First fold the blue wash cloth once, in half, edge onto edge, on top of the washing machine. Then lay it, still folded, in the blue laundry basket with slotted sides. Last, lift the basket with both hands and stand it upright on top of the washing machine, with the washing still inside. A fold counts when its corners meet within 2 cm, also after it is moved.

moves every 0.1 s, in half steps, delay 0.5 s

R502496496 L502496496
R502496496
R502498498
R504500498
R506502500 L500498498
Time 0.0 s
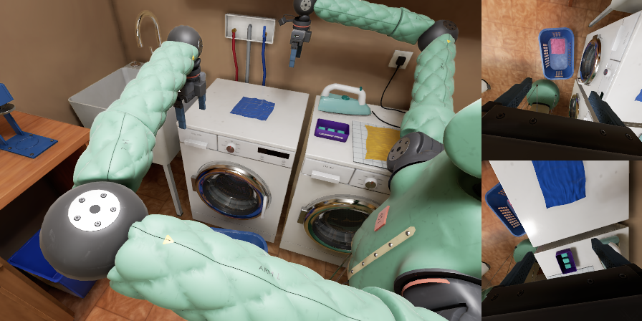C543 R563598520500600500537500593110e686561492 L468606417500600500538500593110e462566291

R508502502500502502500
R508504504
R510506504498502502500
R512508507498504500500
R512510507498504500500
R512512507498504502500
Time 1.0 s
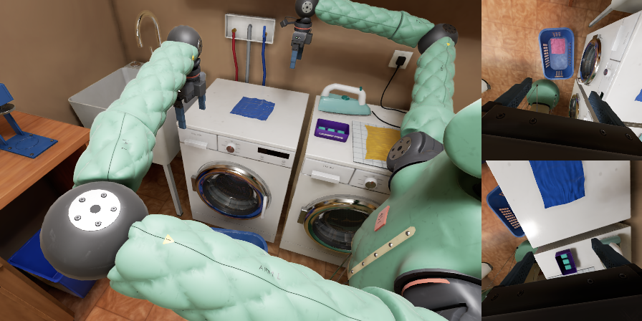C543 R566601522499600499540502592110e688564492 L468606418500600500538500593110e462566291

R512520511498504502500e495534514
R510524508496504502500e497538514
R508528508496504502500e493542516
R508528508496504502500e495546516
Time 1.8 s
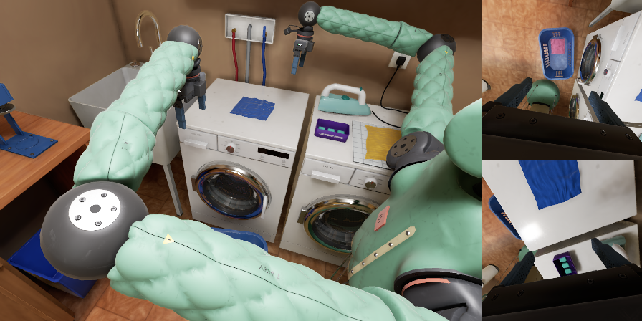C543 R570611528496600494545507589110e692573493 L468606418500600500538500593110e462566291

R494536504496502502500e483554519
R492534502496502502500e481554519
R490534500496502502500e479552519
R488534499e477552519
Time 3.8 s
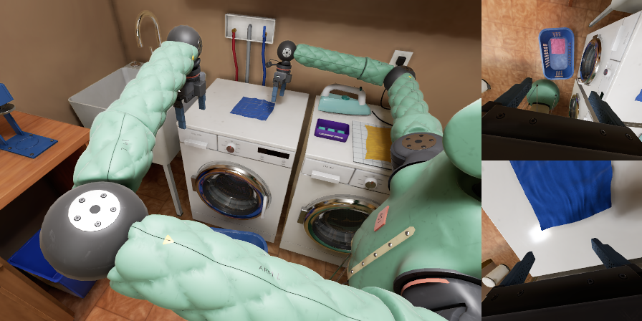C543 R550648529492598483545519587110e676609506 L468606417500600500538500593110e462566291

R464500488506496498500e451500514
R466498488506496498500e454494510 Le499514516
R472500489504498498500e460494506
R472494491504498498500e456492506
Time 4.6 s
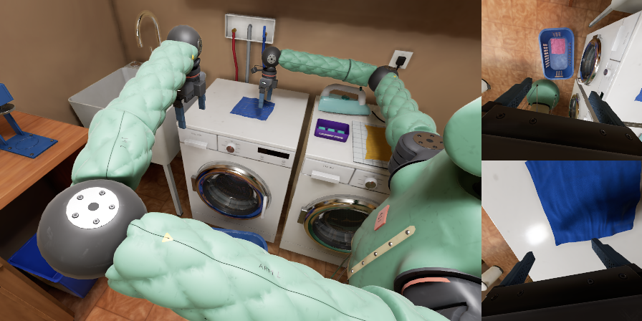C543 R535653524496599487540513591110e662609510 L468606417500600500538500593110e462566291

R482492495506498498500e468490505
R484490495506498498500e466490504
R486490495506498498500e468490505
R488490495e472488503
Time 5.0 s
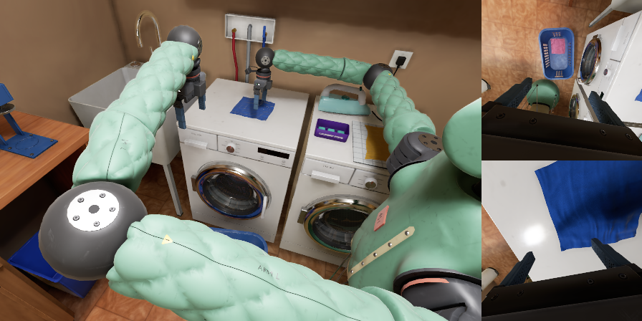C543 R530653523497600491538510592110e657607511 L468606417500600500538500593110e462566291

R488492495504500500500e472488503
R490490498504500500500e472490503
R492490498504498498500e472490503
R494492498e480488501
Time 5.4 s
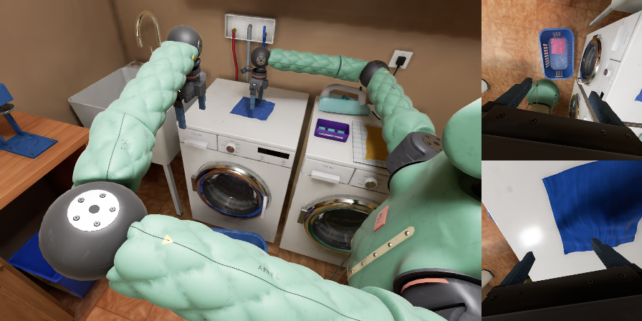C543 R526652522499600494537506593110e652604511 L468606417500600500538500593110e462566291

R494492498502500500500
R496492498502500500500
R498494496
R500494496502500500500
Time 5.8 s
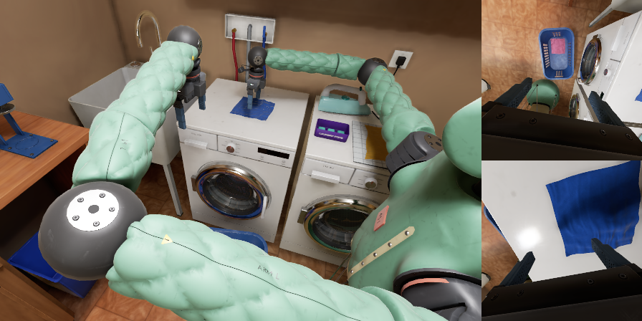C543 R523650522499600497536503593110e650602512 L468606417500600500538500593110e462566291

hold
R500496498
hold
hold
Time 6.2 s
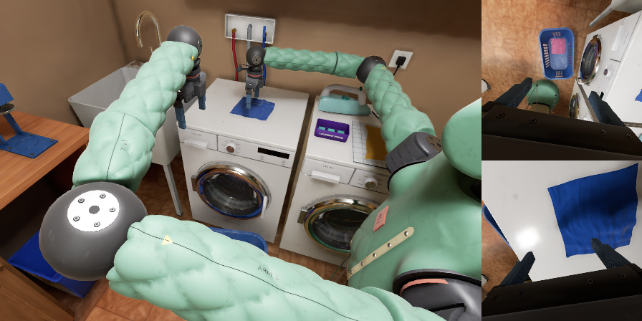C543 R521650522500600499536501593110e648600512 L468606417500600500538500593110e462566291

hold
hold
R502494496
R502492494
hold
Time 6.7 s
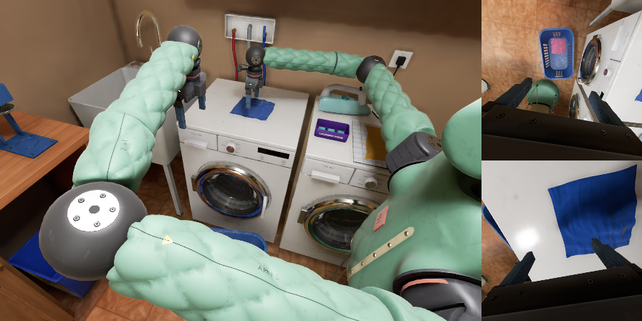C543 R521649522500600500536500593110e648600512 L468606417500600500538500593110e462566291

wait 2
R502506498500500500460
R504522498500500500460
R504546500500498500460
R504564502500498500460
R504566500500500500460e490506502
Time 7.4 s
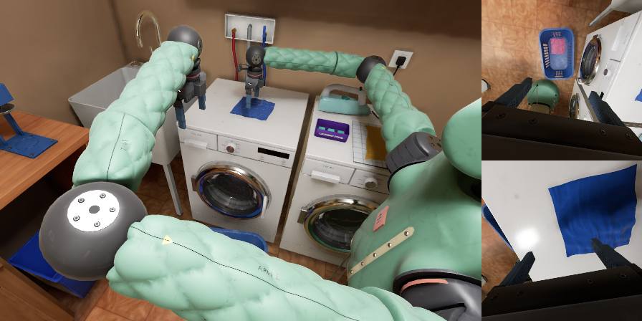C543 R521649522500600500536500593110e648600512 L468606417500600500538500593110e462566291

R504558500
R502546498
R502534498
R500524498
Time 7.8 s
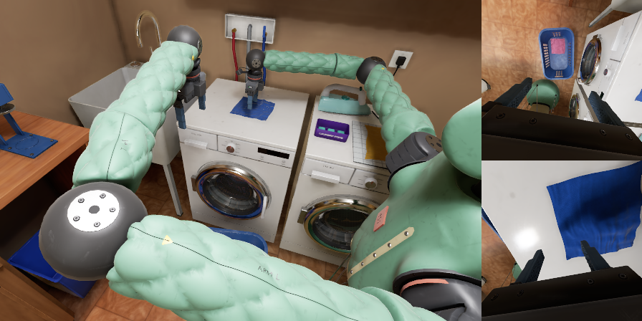C543 R522655522500600500535500594070e648602512 L468606417500600500538500593110e462566291

R500518498
R502510496
R502510496500500500500
hold
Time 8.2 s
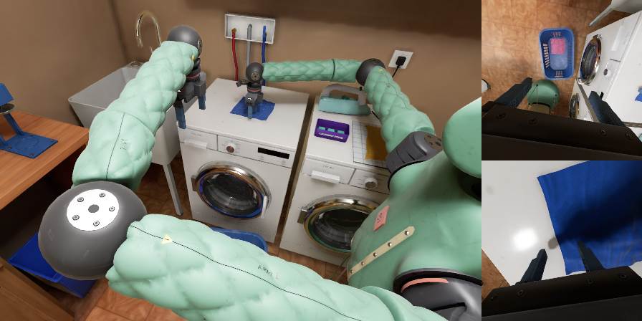C543 R522669523500600499535500594049e648603512 L468606417500600500538500593110e462566291

hold
hold
hold
L502496496
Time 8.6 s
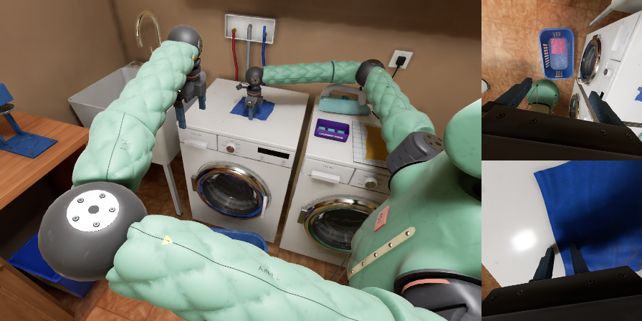C543 R522672523500600500535500594030e648604512 L468606417500600500538500593110e462566291

L502494496
L502494496
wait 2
R502506498498500500492
R502502498498500500484
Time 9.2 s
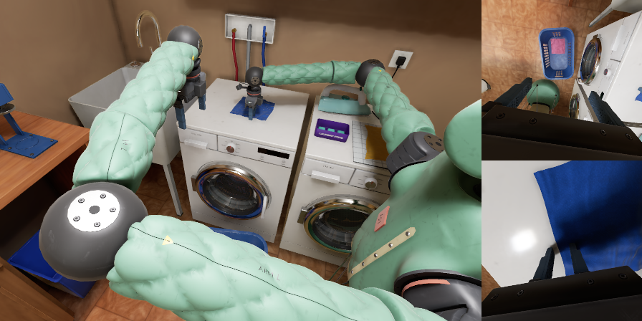C543 R522672523500600501535499594030e648604512 L468606417500600500538500593110e462566292

R502502500
R502502500498500500483
R504502498
R504502498500500500495
hold
R504502500
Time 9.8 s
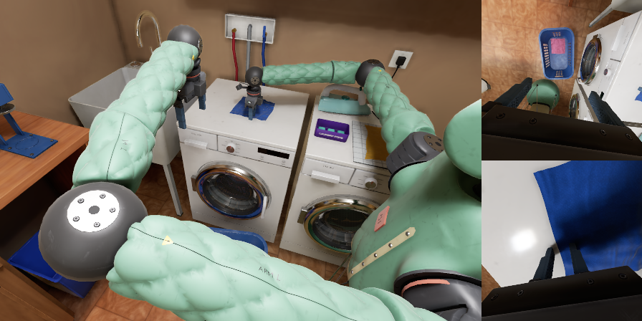C543 R522672523500600501535499594024e648604512 L468606417500600500538500593110e462566291

hold
R504502500
hold
hold
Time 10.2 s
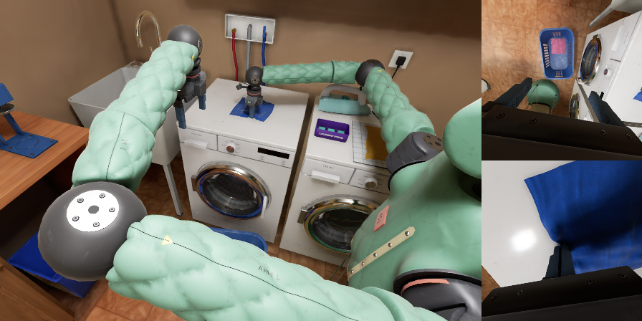C543 R522672523500600500535500594002e648604512 L468606417500600500538500593110e462566291

hold
R504492504
R507478512
R511454525
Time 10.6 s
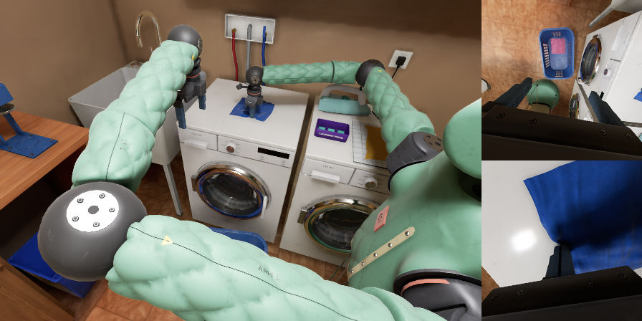C543 R522672524500600500535500594002e648604512 L468606417500600500538500593110e462566291

R516438535
R522438547
R525446559
R529466571500500500500e496492500
R529486577e496494500
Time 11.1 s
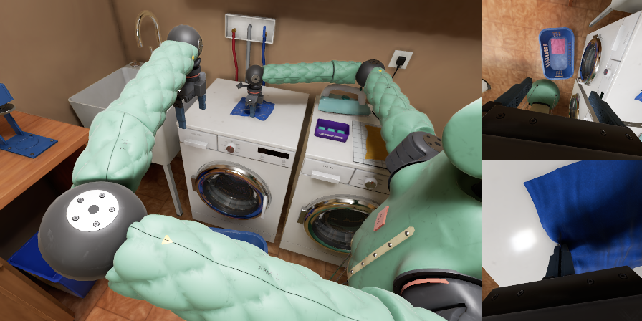C543 R523670525500600500535500594002e649604512 L468606417500600500538500593110e462566291

R529506571e490498502
R525522561e490506502
R522536551e484508503
R516542539
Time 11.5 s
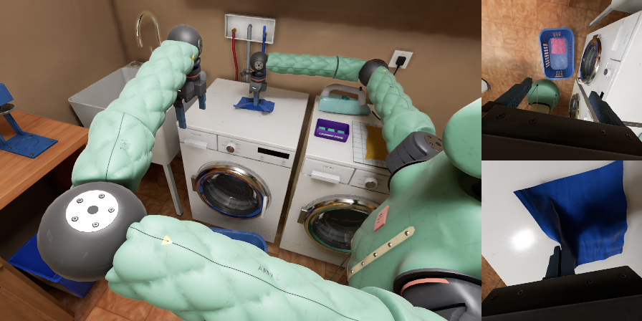C543 R527658536500600500535500594002e652603511 L468606417500600500538500593110e462566291

R513534525
R509522514
R506510506
hold
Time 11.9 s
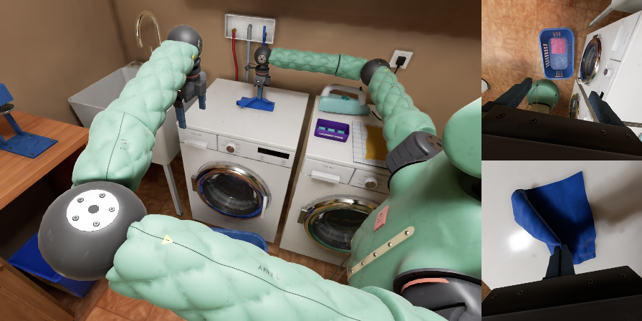C543 R533660552500600500535500594002e654603511 L468606417500600500538500593110e462566291

hold
hold
hold
hold
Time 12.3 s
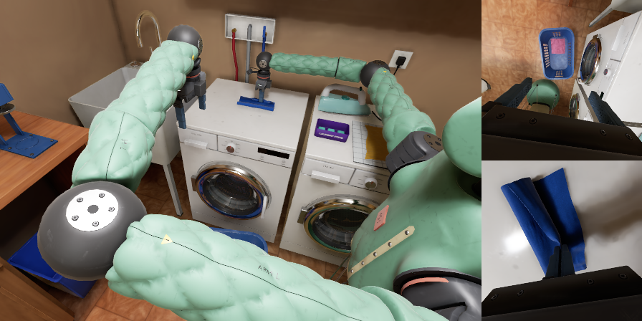C543 R536668559500600500535500594002e654605511 L468606417500600500538500593110e462566291

hold
hold
hold
R502496500
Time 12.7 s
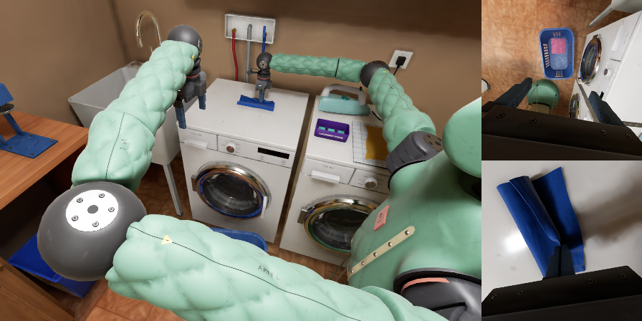C543 R536669559500600500535500594002e654605511 L468606417500600500538500593110e462566291

R504498508
R507500514
R509500518
R511500519500500500513
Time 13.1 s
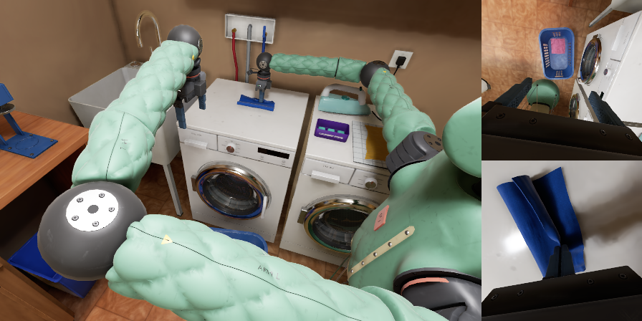C543 R536669559500600500535500594002e654605511 L468606417500600500538500593110e462566291

R508498510
hold
hold
R500496498500500500509
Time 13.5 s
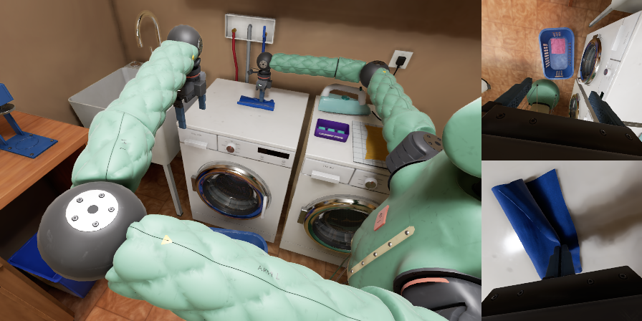C543 R537669562500600500535500594002e653605511 L468606417500600500538500593110e462566291

hold
R502494498
R502482498
R502468496502498500505
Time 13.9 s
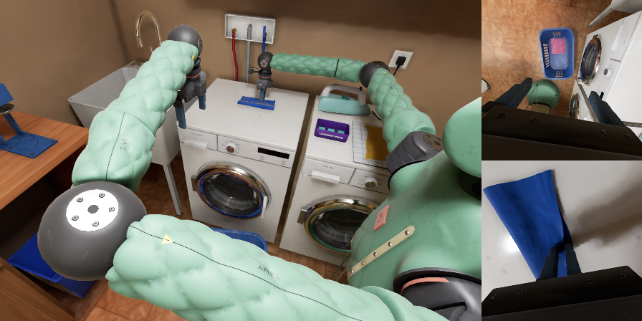C543 R538670564500600500535500594015e653605511 L468606417500600500538500593110e462566291

R502458494500492500500
R504454492500486500504
R509462488500470500500
R515472485500454500505
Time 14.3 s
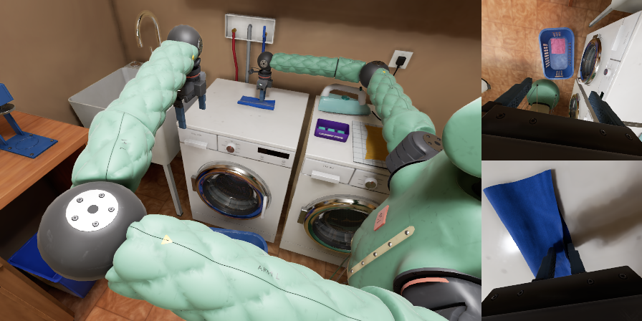C543 R538669564500600500535500594024e653605511 L468606417500600500538500593110e462566291

R519476483500442500500
R521478481500434500504
R521478479500432500500e504496498
R519480479500432500500e506494498
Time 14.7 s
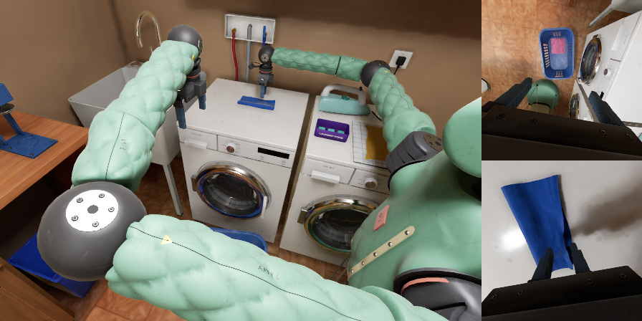C543 R538661563500600500527500596033e654604511 L468606417500600500538500593110e462566291

R519480479500430500500
R521486479500432500500
R521490479500432500500
R521492479500434500503
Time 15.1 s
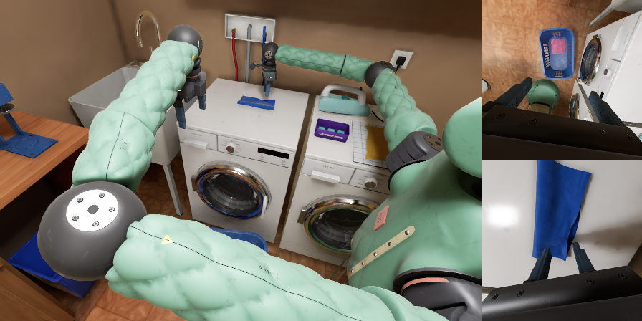C543 R542657560500600500483500598042e659605510 L468606417500600500538500593110e462566291

R519492481500438500500
R515494483500448500500
R511494486500462500500
R508494492500478500500
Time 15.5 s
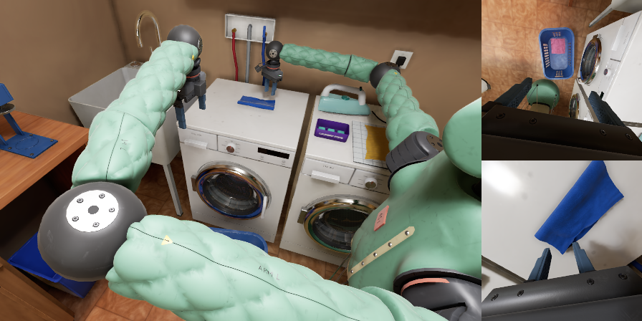C543 R546654556500600500435500576042e664605509 L468606417500600500538500593110e462566291

R504494496500490500500
R502496496
hold
hold
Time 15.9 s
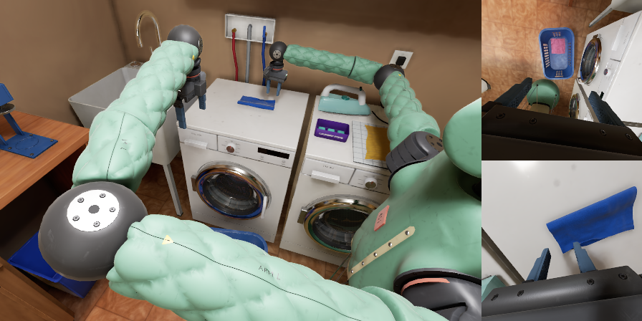C543 R550654552500600500409500542045e669607508 L468606417500600500538500593110e462566291

R500508498500500500492
R500526500500500500472
R498548502
R496564506500500500489
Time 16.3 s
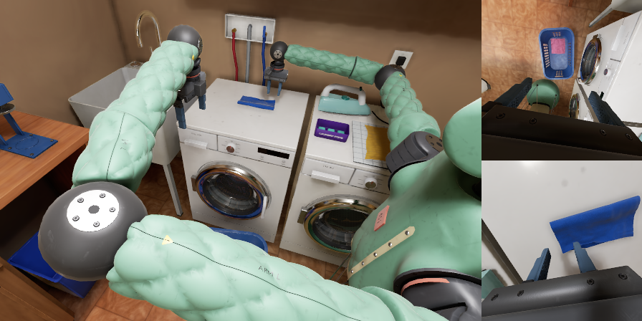C543 R550653552500600500406500535045e670607508 L468606417500600500538500593110e462566291

R501556516
R509538526
R514520535
R514506537
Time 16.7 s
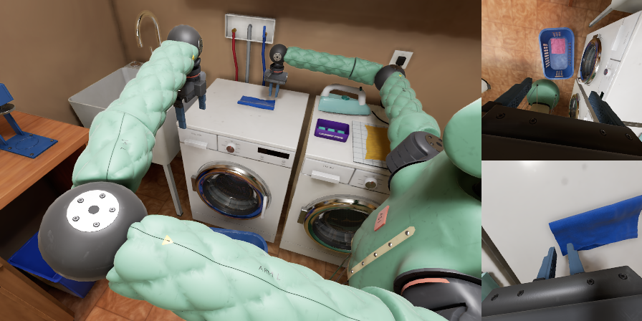C543 R550658552500600500406500535017e669608508 L468606417500600500538500593110e462566291

R513494531
R509484522500500500511
R504464506
R500448490502500500527
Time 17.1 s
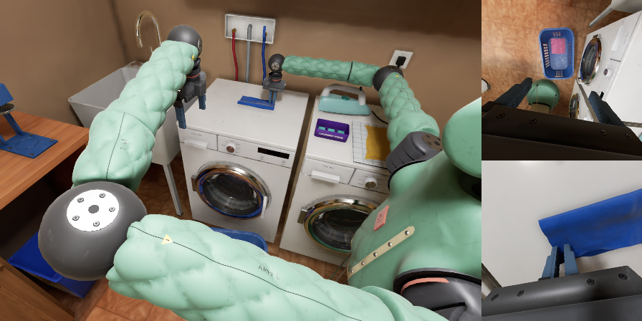C543 R551670557500600500406500535010e668609508 L468606417500600500538500593110e462566291

R494452464
R489468443500500500507
R490482450
R494490462
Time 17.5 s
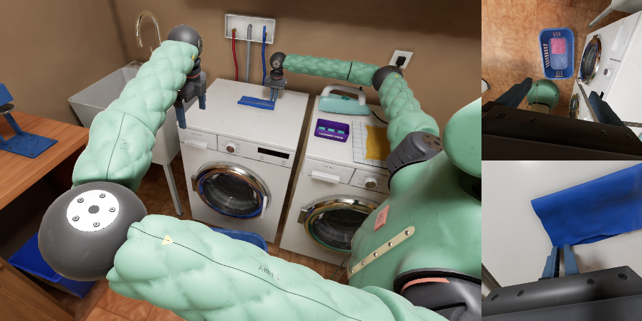C543 R553667564500600499406500535021e668608508 L468606417500600500538500593110e462566291

R497496480
R500496492
hold
hold
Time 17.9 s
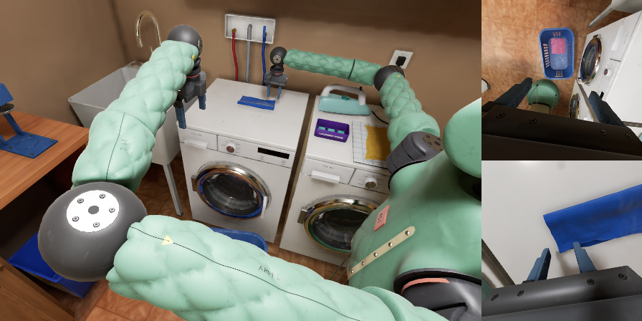C543 R551660556500600500406500535044e669608508 L468606417500600500538500593110e462566291

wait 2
R504504504500498500500
R506512510500494500500
R507524514500492500500
R507536514500492500500
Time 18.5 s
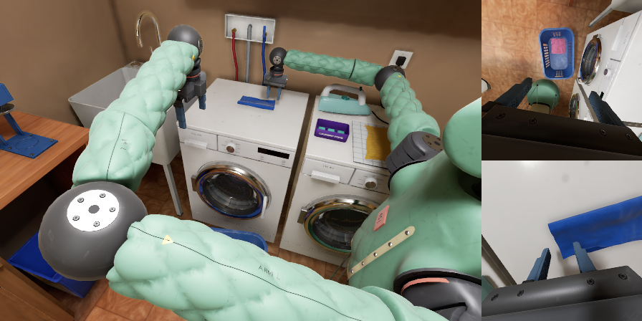C543 R551660552500600500406500535044e670608508 L468606417500600500538500593110e462566291

R506536508500494500500
R502528502
R502522498
R502516498502500500490
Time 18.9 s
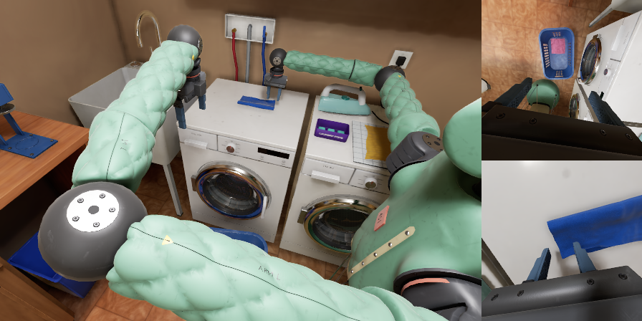C543 R551662554500600500405500532044e670609508 L468606417500600500538500593110e462566291

R500506498
R500502498500500500486e482492505 Le501508518
R500502498
R500502498500500500490
